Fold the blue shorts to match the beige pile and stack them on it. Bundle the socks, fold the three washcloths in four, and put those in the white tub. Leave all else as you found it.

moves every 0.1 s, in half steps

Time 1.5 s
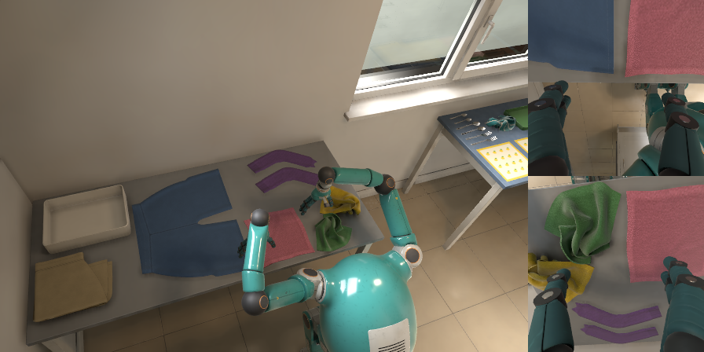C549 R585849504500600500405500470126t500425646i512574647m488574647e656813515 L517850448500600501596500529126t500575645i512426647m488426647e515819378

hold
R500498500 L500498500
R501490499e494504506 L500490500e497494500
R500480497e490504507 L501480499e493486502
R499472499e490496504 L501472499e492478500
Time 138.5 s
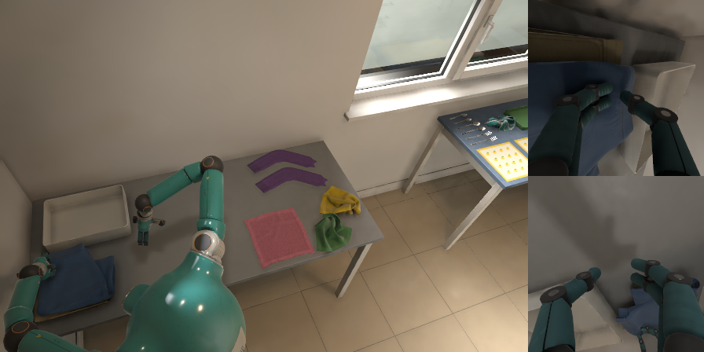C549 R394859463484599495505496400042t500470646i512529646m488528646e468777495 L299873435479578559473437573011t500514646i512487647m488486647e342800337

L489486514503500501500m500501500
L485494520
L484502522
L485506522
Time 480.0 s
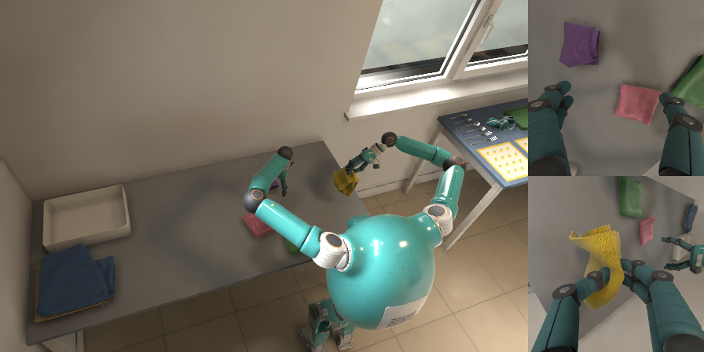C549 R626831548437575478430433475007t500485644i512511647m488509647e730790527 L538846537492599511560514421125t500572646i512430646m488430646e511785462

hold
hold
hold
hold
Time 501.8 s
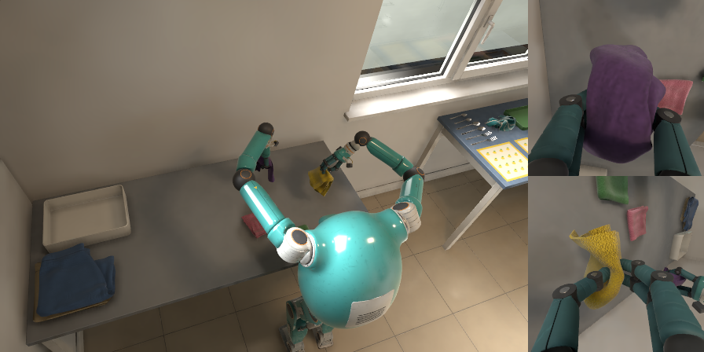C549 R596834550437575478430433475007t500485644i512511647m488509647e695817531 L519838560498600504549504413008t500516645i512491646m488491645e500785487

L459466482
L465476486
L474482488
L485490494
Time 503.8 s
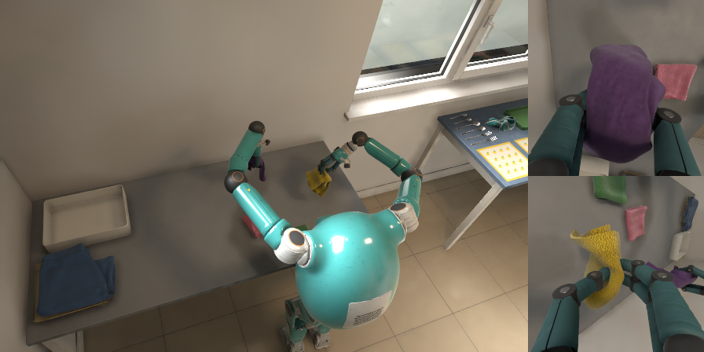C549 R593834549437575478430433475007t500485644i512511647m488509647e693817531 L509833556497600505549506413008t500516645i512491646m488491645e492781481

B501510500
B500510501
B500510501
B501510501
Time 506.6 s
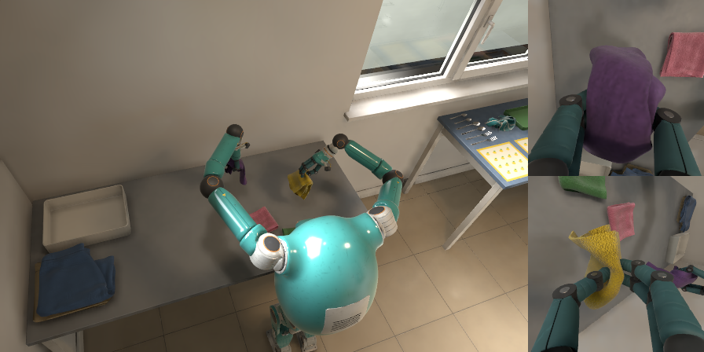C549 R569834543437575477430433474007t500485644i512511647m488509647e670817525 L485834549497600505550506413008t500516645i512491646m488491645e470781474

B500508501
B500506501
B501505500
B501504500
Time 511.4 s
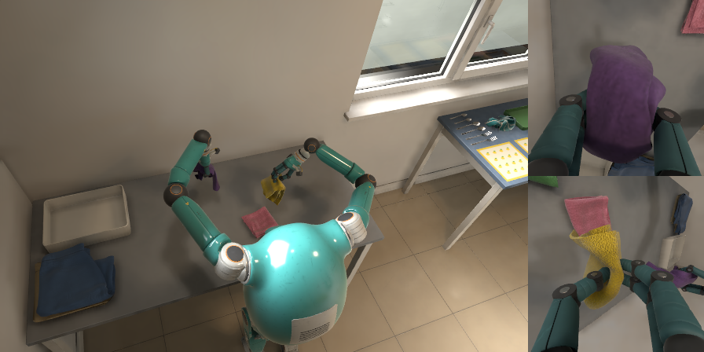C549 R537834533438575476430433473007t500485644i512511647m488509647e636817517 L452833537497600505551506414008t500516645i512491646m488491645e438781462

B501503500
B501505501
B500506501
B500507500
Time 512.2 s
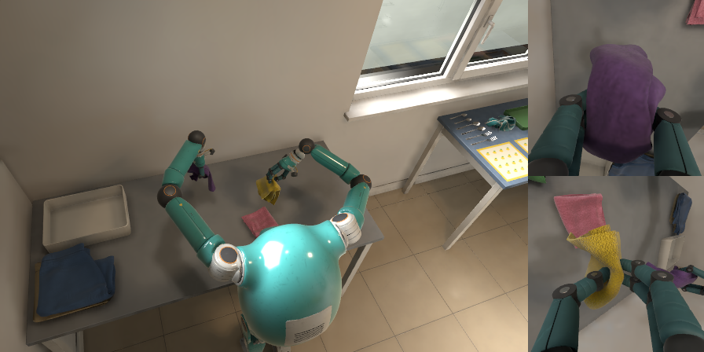C549 R531834532438575476431433473007t500485644i512511647m488509647e631817516 L446833536497600505551506414008t500516645i512491646m488491645e432781460

B500510501
B500510501
B501510500
B501509500
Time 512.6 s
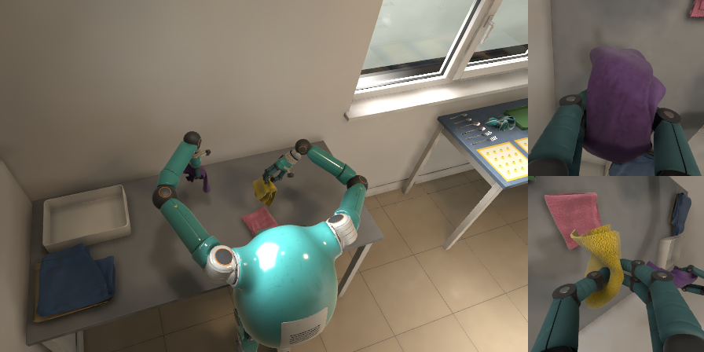C549 R526834530438575476431433473007t500485644i512511647m488509647e626817514 L442833534497600505552506415008t500516645i512491646m488491645e428781458

B501509501
B500508501
B500506500
B500505500
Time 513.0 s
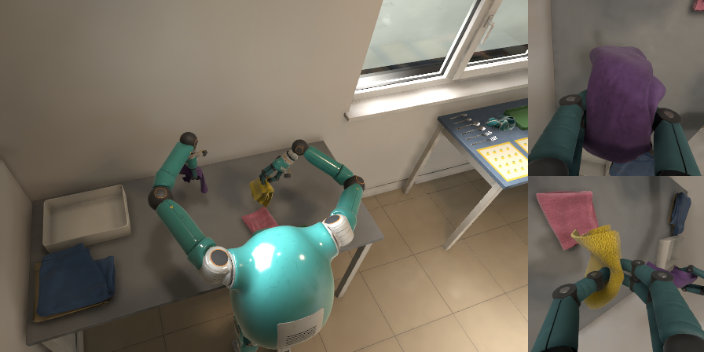C549 R523834529438575476431433473007t500485644i512511647m488509647e623817514 L438833533497600505552506415008t500516645i512491646m488491645e424781457

B500504500
hold
hold
B500501501
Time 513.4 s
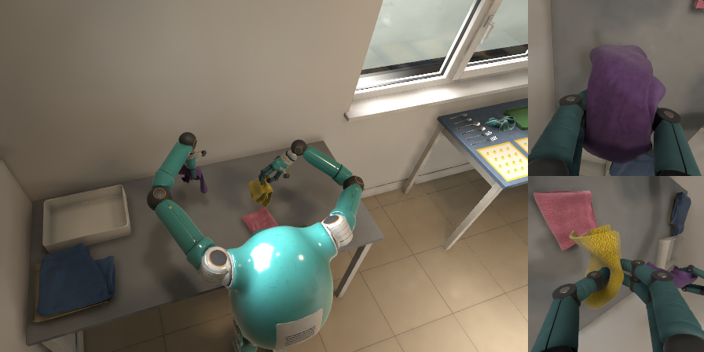C549 R522834529438575476431433473007t500485644i512511647m488509647e622817513 L438833532497600505552506415008t500516645i512491646m488491645e423781457

B500503501
B501504500
B501506500
B500507501
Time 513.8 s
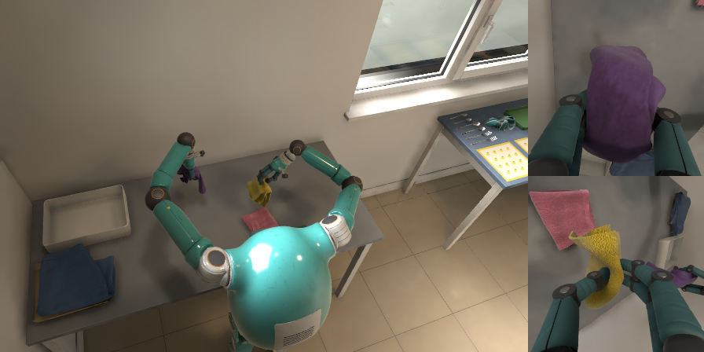C549 R520834528438575475431433473007t500485644i512511647m488509647e620817513 L435833532497600505552506415008t500516645i512491646m488491645e422781456

B500508501
B501509500
B501510500
B501510501
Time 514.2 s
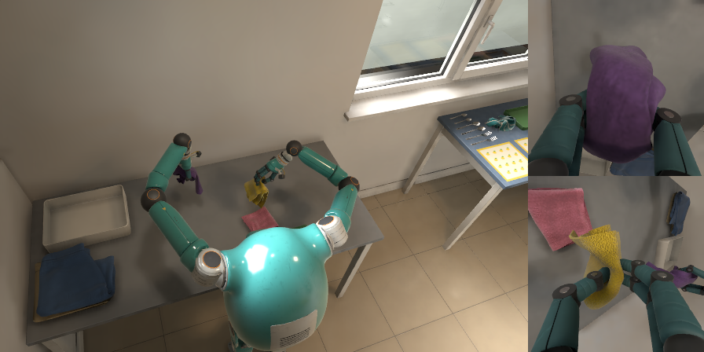C549 R516834527438575475431433472007t500485644i512511647m488509647e616817512 L431833530497600505552506415008t500516645i512491646m488491645e418781455

B500510501
B500510501
B500510501
B501510501
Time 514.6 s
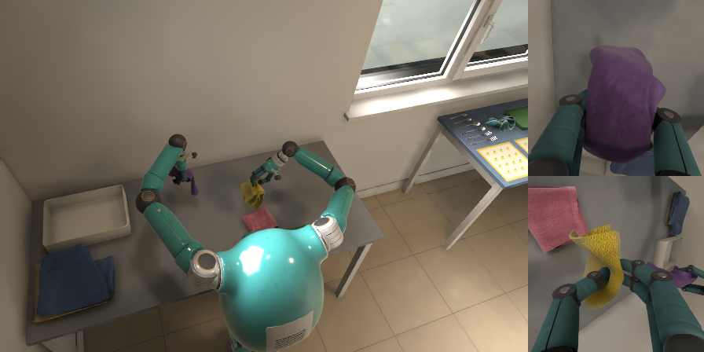C549 R512834525438575475431433472007t500485644i512511647m488509647e612817511 L427833528497600505552506415008t500516645i512491646m488491645e414781453

B501509500
B501507500
B500506501
B500505501
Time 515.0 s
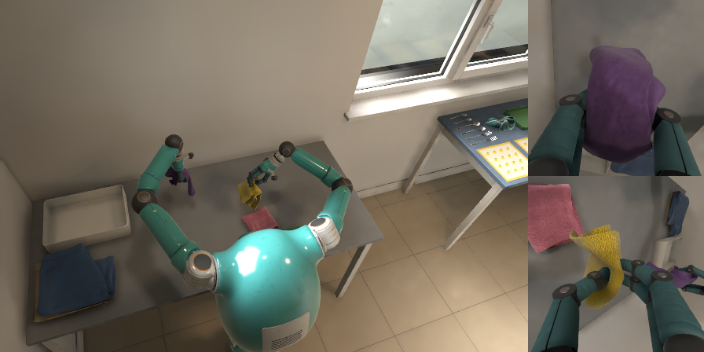C549 R508834524438575475431433472007t500485644i512511647m488509647e609817510 L424833527497600505552506415008t500516645i512491646m488491645e411781452

B500504500
hold
hold
B500502500
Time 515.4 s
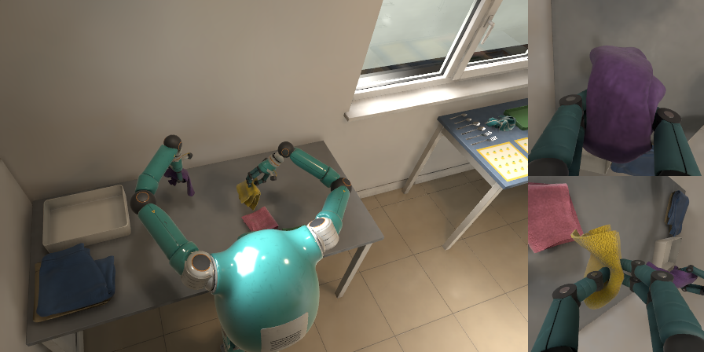C549 R508834524438575475431433472007t500485644i512511647m488509647e608817509 L423833527497600505552506415008t500516645i512491646m488491645e410781451

B501506501
B501509501
B501512501
B501515501
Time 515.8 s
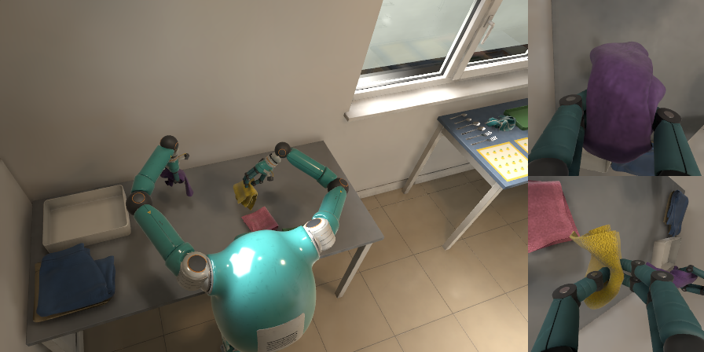C549 R504834523438575475431433472007t500485644i512511647m488509647e604817509 L419834526497600505553506415008t500516645i512491646m488491645e406781450

B501518501
B501521501
B501524502
B501526502
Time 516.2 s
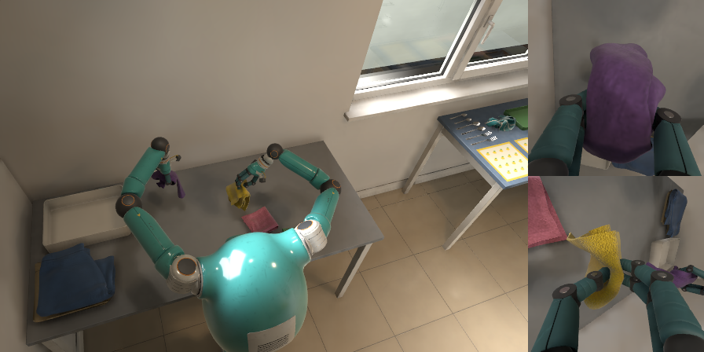C549 R494834520438575475431433472007t500485644i512511647m488509647e595817506 L409833522497600505553506415008t500516645i512491646m488491645e398781447

B502528502
B502530502
B502532503
B502534503
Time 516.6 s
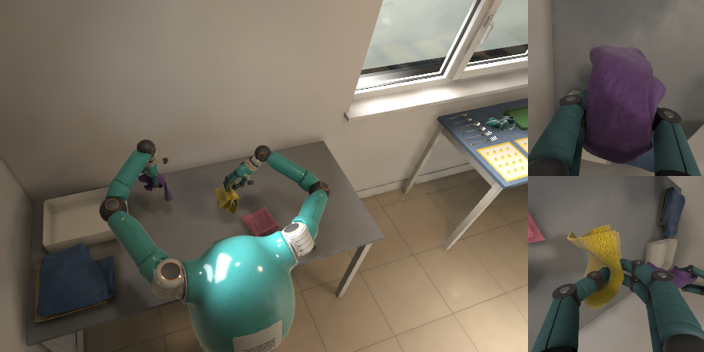C549 R480834515439575474431433471007t500485644i512511647m488509647e582817503 L396833517497600505554506416008t500516645i512491646m488491645e385781442

B502536502
B502537502
B502538503
B502539503
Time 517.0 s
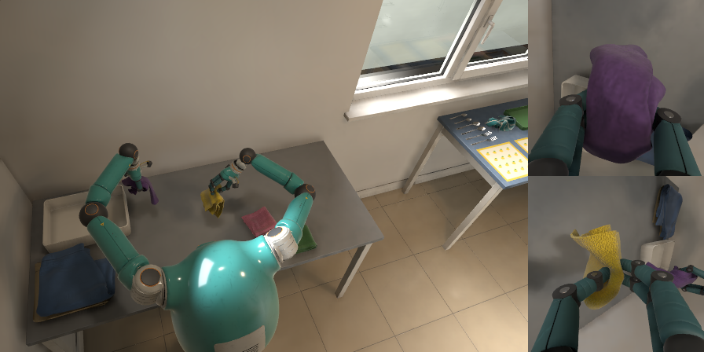C549 R466834511439575474431433471007t500485644i512511647m488509646e566817498 L382833512497600505554506416008t500516645i512491646m488491645e370781436

B502540503
B502540503
B502539503
B502539503
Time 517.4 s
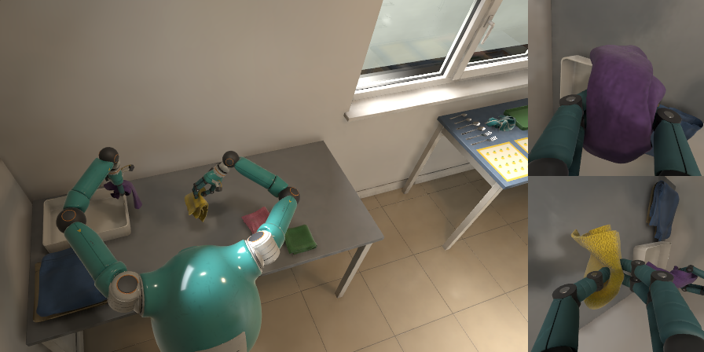C549 R449834504439575473432433470007t500485644i512511647m488509646e549817493 L364833505497600505555506417008t500516645i512491646m488491645e353781429

B502539503
B503538503
B503537503
B502536502
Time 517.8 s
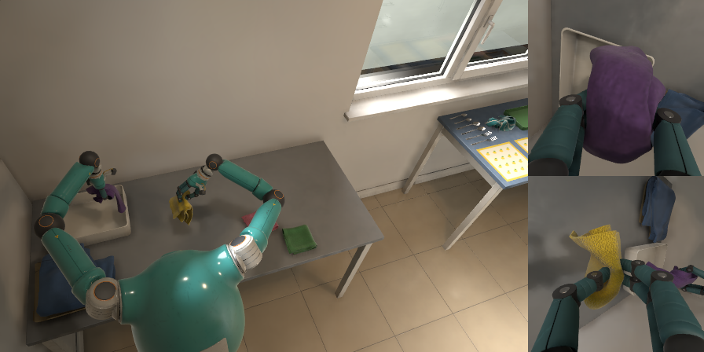C549 R430834498439575473432433469007t500485644i512511647m488509646e533817488 L345834498497600505556506417008t500516645i512491646m488491645e337781422

B502534502
B502532502
B501530503
B501528502
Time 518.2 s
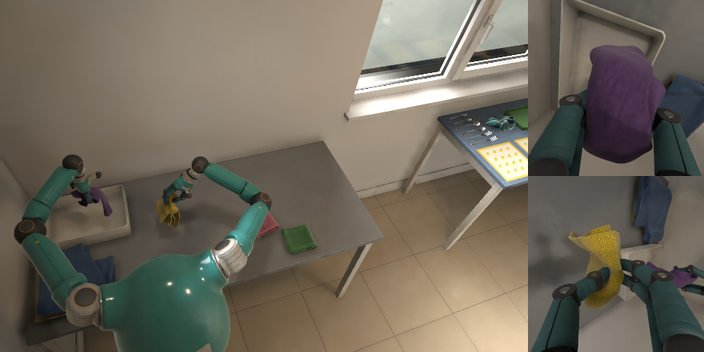C549 R416834493440575472432433469007t500485644i512511647m488509646e519817483 L332834492497600505556506418008t500516645i512491646m488491645e323781416

B502526502
B502524502
B501521502
B501518501
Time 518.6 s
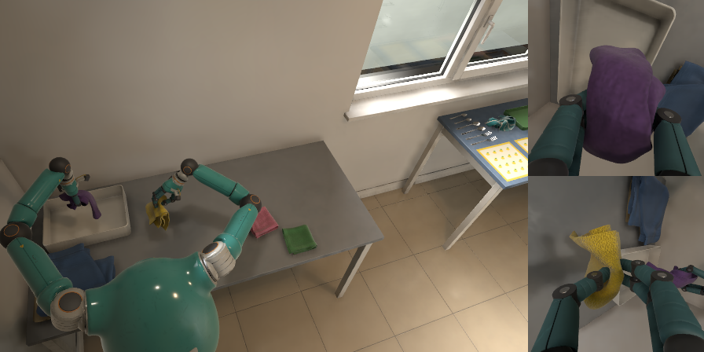C549 R407834490440575472432433469007t500485644i512511647m488509646e508817480 L323834488497600505557506418008t500516645i512491646m488491645e313781412

B501514501
B501511501
B500509501
B500506500
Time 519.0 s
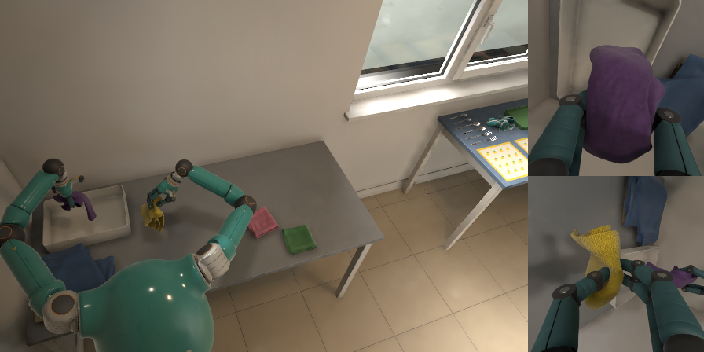C549 R402834487440575472432433468007t500485644i512511647m488509646e503817478 L317834486497600505557506418008t500516645i512491646m488491645e308781409

hold
hold
hold
hold
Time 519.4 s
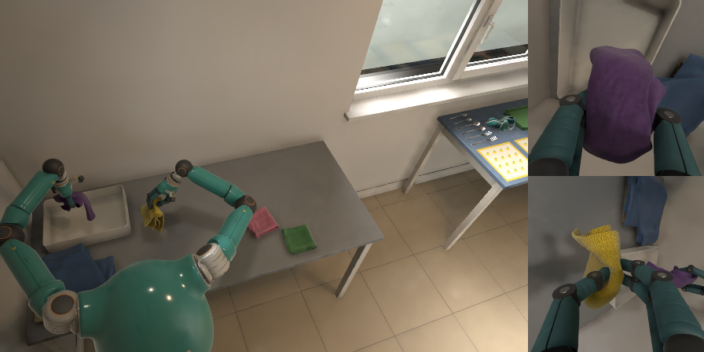C549 R402834487440575472432433468007t500485644i512511647m488509646e503817478 L318833486497600505557506418008t500516645i512491646m488491645e308781409

hold
hold
hold
hold
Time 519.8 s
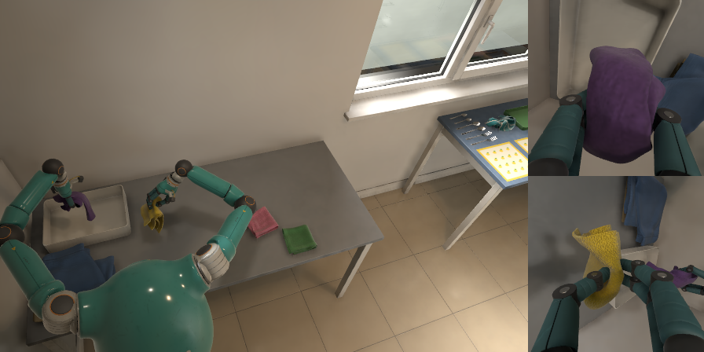C549 R402834487440575472432433468007t500485644i512511647m488509646e503817478 L317833486497600505557506418008t500516645i512491646m488491645e308781409

hold
hold
hold
hold
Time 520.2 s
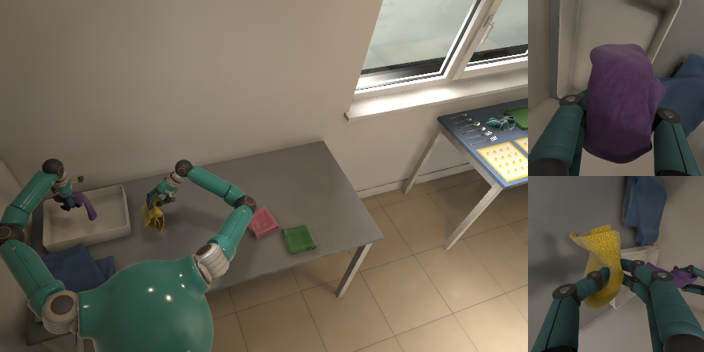C549 R402834487440575472432433468007t500485644i512511647m488509646e503817478 L317833486497600505557506418008t500516645i512491646m488491645e308781409

hold
hold
hold
hold
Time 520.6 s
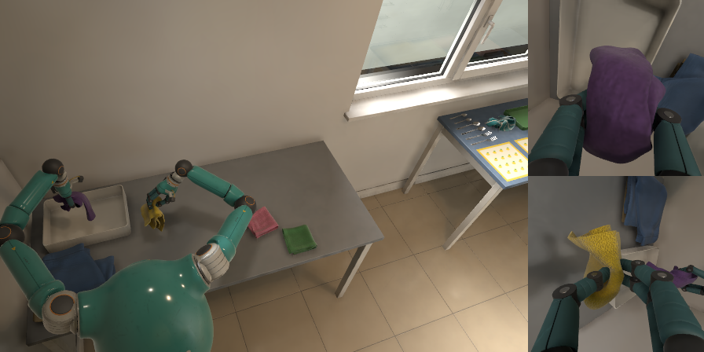C549 R402834487440575472432433468007t500485644i512511647m488509646e503817478 L317833486497600505557506418008t500516645i512491646m488491645e308781409

hold
hold
hold
hold
